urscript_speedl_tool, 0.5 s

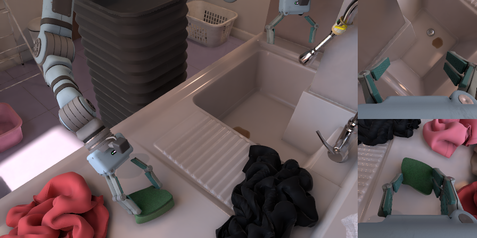R -80 571 353, 60 66 -45, -59 -1 -81, 69. L 363 464 847, 3 91 -42, -100 3 0, 120. Camera 1457, 0 69 73, 100 0 0

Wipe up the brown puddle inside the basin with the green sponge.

speedl(in_tool([-0.094, -0.060, -0.105, 0.30, -0.01, -0.26]), a=5) # right
rq_move(112) # right
speedl(in_tool([0.000, 0.000, 0.000, 0.00, 0.00, 0.00]), a=5) # left
rq_move(0) # left
